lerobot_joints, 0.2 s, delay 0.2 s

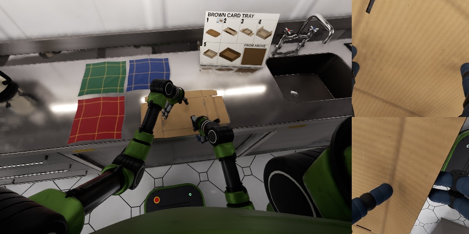R joints -3 -25 128 18 -52 161, 413 -166 12, 22 11 -97, -92 -30 -24, 40, tips 0 -29 129, 12 28 131, -12 28 130. L joints -28 20 88 23 -76 145, 551 -78 33, -1 1 -100, 44 -90 -1, 126, tips 0 75 146, 12 -74 147, -12 -74 147. Torso joints 685. Base. Camera 97 -11 773, 48 -7 -88, -15 -99 0
{"right_j1.pos": -2.8, "right_j2.pos": -24.8, "right_j3.pos": 128.0, "right_j4.pos": 17.7, "right_j5.pos": -52.0, "right_j6.pos": 160.7, "right_grip.pos": 31, "right_thumb_x.pos": 0.0, "right_thumb_y.pos": -28.8, "right_thumb_z.pos": 129.2, "right_index_x.pos": 11.5, "right_index_y.pos": 27.9, "right_index_z.pos": 130.6, "right_middle_x.pos": -11.5, "right_middle_y.pos": 27.7, "right_middle_z.pos": 130.2, "left_j1.pos": -28.1, "left_j2.pos": 19.9, "left_j3.pos": 88.2, "left_j4.pos": 22.9, "left_j5.pos": -75.8, "left_j6.pos": 145.2, "left_grip.pos": 100, "left_thumb_x.pos": 0.0, "left_thumb_y.pos": 75.5, "left_thumb_z.pos": 145.6, "left_index_x.pos": 11.5, "left_index_y.pos": -74.0, "left_index_z.pos": 146.7, "left_middle_x.pos": -11.5, "left_middle_y.pos": -74.0, "left_middle_z.pos": 146.6, "t1.pos": 685.4, "forward.pos": 0.0, "left.pos": 0.0, "turn_left.pos": 0.0}

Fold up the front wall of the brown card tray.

{"right_j1.pos": -2.8, "right_j2.pos": -24.8, "right_j3.pos": 128.0, "right_j4.pos": 17.7, "right_j5.pos": -52.0, "right_j6.pos": 160.7, "right_grip.pos": 31, "right_thumb_x.pos": 0.0, "right_thumb_y.pos": -29.0, "right_thumb_z.pos": 129.3, "right_index_x.pos": 11.5, "right_index_y.pos": 27.9, "right_index_z.pos": 130.3, "right_middle_x.pos": -11.5, "right_middle_y.pos": 28.4, "right_middle_z.pos": 130.0, "left_j1.pos": -30.0, "left_j2.pos": 20.3, "left_j3.pos": 87.1, "left_j4.pos": 15.8, "left_j5.pos": -70.9, "left_j6.pos": 156.3, "left_grip.pos": 100, "left_thumb_x.pos": 0.0, "left_thumb_y.pos": 75.4, "left_thumb_z.pos": 145.7, "left_index_x.pos": 11.5, "left_index_y.pos": -74.6, "left_index_z.pos": 146.9, "left_middle_x.pos": -11.5, "left_middle_y.pos": -73.7, "left_middle_z.pos": 146.8, "t1.pos": 685.4, "forward.pos": 0.0, "left.pos": 0.0, "turn_left.pos": 0.0}
